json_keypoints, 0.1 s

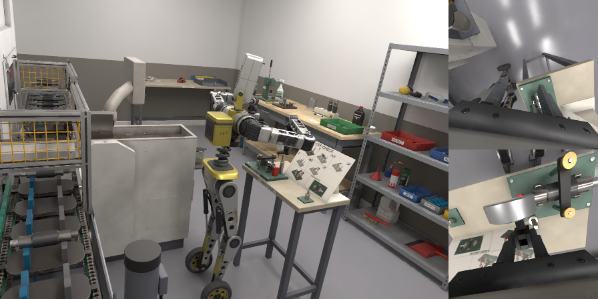R 414 -41 193, 1 -1 -100, -7 100 -1, 30. L 313 320 231, 0 1 -100, 88 -47 0, 60. Base. Camera -808 -1735 862, 39 86 -33, 92 -38 12
{"right": {"points": [412.6, -39.9, 312.5, 415.6, -65.5, 192.7, 412.0, -15.8, 192.4]}, "left": {"points": [313.0, 318.5, 351.1, 348.3, 300.7, 230.9, 277.8, 338.3, 231.2]}, "base": [0.0, 0.0, 0.000]}

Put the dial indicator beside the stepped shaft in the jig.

{"right": {"points": [415.0, -14.4, 309.6, 416.7, -33.7, 189.5, 413.8, 5.9, 189.6]}, "left": {"points": [312.6, 318.2, 351.3, 347.9, 300.3, 231.2, 277.4, 337.9, 231.4]}, "base": [-0.1, 0.0, 0.000]}
